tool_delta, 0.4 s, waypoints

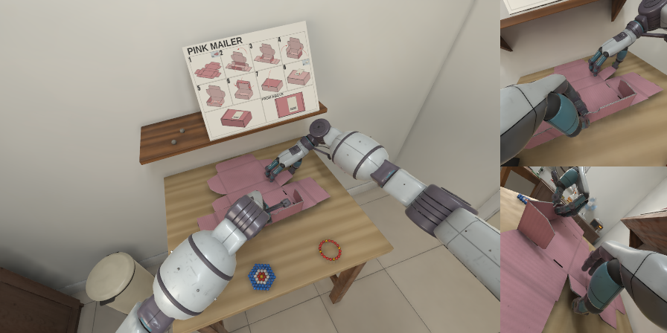R 53 736 652, -36 93 2, -85 -33 -41, 70, tips 21 13 153, 30 104 155, 6 103 154. L -13 679 416, 31 95 5, 36 -7 -93, 0, tips 22 -46 152, 29 -64 153, 6 -64 153. Base. Camera 1551, -8 71 70, 99 11 0

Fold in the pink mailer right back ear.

R504502515526497496501t501499500i500500500m500499500 L487502542501500501500t503476490i500514494m501507497 B500500500
